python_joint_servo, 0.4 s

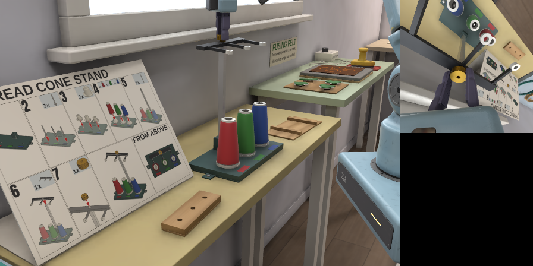R joints 77 25 63 101 -47 81 -48, 445 -230 316, 0 0 -100, -30 95 0, 26. Torso joints 503. Camera 504 806 420, 0 -95 -32, -100 0 -1
arm.servo_j([1.351, 0.438, 1.104, 1.771, -0.819, 1.410, -0.832])
arm.gripper.move(0.026)
torso.move(0.503)

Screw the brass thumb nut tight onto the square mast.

arm.servo_j([1.222, 0.394, 0.927, 1.742, -0.733, 1.383, -0.032])
arm.gripper.move(0.000)
